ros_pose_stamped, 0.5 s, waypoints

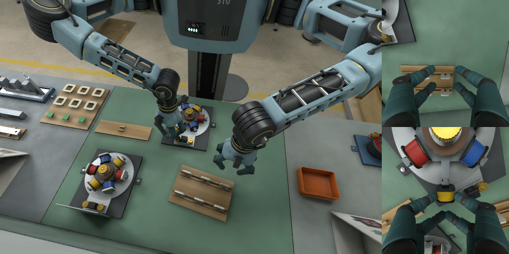R 377 -86 55, 10 -2 -99, 49 87 3, 27, tips 18 -21 130, 19 23 131, -19 5 125, -19 -5 125. L 482 137 115, 0 0 -100, 15 99 0, 36, tips 18 26 131, 19 -26 131, -19 -26 131, -19 26 131. Base. Camera 704 50 647, -52 -9 -85, -18 98 0
right_pose: {position: {x: 0.3772, y: -0.0861, z: 0.0548}, orientation: {x: 0.255, y: 0.965, z: 0.002, w: 0.053}}
right_gripper: {position: 0.0273}
right_thumb: {thumb_x: 0.0185, thumb_y: -0.0208, thumb_z: 0.1301}
right_index: {index_x: 0.0186, index_y: 0.0227, index_z: 0.1307}
right_middle: {middle_x: -0.0186, middle_y: 0.0052, middle_z: 0.1251}
right_ring: {ring_x: -0.0186, ring_y: -0.0054, ring_z: 0.1252}
left_pose: {position: {x: 0.4815, y: 0.1368, z: 0.1153}, orientation: {x: -0.074, y: -0.997, z: -0.002, w: 0.001}}
left_gripper: {position: 0.0363}
left_thumb: {thumb_x: 0.0185, thumb_y: 0.0262, thumb_z: 0.1310}
left_index: {index_x: 0.0186, index_y: -0.0263, index_z: 0.1307}
left_middle: {middle_x: -0.0186, middle_y: -0.0257, middle_z: 0.1310}
left_ring: {ring_x: -0.0186, ring_y: 0.0256, ring_z: 0.1309}
base: {forward: 0.0000, left: 0.0000, turn_left: 0.000}

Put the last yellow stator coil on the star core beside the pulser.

right_pose: {position: {x: 0.3739, y: -0.0850, z: 0.0502}, orientation: {x: 0.256, y: 0.965, z: 0.002, w: 0.049}}
right_gripper: {position: 0.0127}
right_thumb: {thumb_x: 0.0185, thumb_y: 0.0023, thumb_z: 0.1210}
right_index: {index_x: 0.0186, index_y: -0.0128, index_z: 0.1134}
right_middle: {middle_x: -0.0186, middle_y: -0.0106, middle_z: 0.1159}
right_ring: {ring_x: -0.0186, ring_y: 0.0104, ring_z: 0.1160}
left_pose: {position: {x: 0.4814, y: 0.1366, z: 0.1154}, orientation: {x: -0.074, y: -0.997, z: -0.002, w: 0.001}}
left_gripper: {position: 0.0362}
left_index: {index_x: 0.0186, index_y: -0.0264, index_z: 0.1306}
left_middle: {middle_x: -0.0186, middle_y: -0.0258, middle_z: 0.1309}
left_ring: {ring_x: -0.0186, ring_y: 0.0255, ring_z: 0.1310}
base: {forward: -0.0002, left: -0.0001, turn_left: 0.000}
